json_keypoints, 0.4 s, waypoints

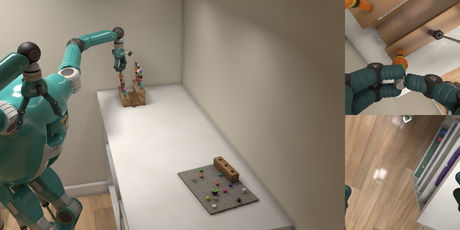R 278 -284 1166, -1 0 -100, 47 88 0, 126, tips 0 -75 146, 12 74 147, -12 74 147. L 90 787 966, 0 -1 -100, -4 -100 1, 1, tips 0 11 129, 12 -6 130, -12 -8 130. Base. Camera 1095 -1332 1772, -27 86 -43, 95 30 0
{"right": {"points": [279.1, -284.2, 1286.2, 243.8, -348.6, 1166.4, 312.7, -219.7, 1166.0], "thumb": [0.0, -74.9, 145.6], "index": [11.5, 73.6, 146.7], "middle": [-11.5, 73.6, 146.7]}, "left": {"points": [89.6, 787.8, 1086.0, 89.5, 776.7, 966.0, 90.4, 797.6, 965.9], "thumb": [0.0, 10.8, 129.3], "index": [11.5, -6.4, 129.8], "middle": [-11.5, -7.9, 130.1]}, "base": [0.0, 0.0, 0.000]}

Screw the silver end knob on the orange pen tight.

{"right": {"points": [278.5, -283.9, 1285.8, 243.3, -348.4, 1166.1, 312.5, -219.8, 1165.5]}, "left": {"points": [89.3, 787.7, 1085.9, 89.2, 773.0, 966.0, 90.3, 801.0, 965.9], "thumb": [0.0, 14.3, 128.7], "index": [11.5, -13.1, 129.8], "middle": [-11.5, -13.7, 130.2]}, "base": [-0.4, 0.5, 0.000]}
